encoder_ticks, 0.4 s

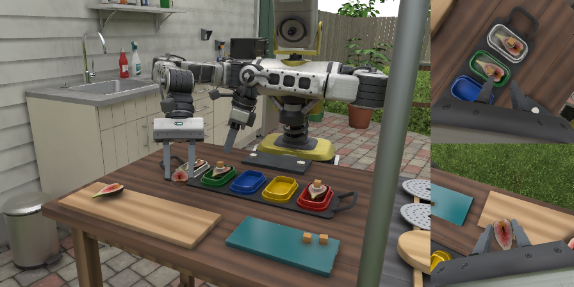R joints 99 26 -97 69 91 -63 16, 637 -114 106, 42 22 -88, 47 -88 1, 40. L joints 94 8 -86 99 88 -78 21, 379 -104 91, 10 -28 -95, -94 -33 0, 34. Torso joints 353. Base. Camera 1248 250 407, -86 -39 -31, -41 91 0
3172,2349,944,2830,3082,1334,2225,40,3118,2135,1070,3175,3052,1164,2290,34,353,0,0,2048

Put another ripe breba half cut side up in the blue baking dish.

3116,2401,1047,2891,3244,1257,1725,38,3165,2096,1046,3245,3051,1104,2678,34,353,0,0,2048
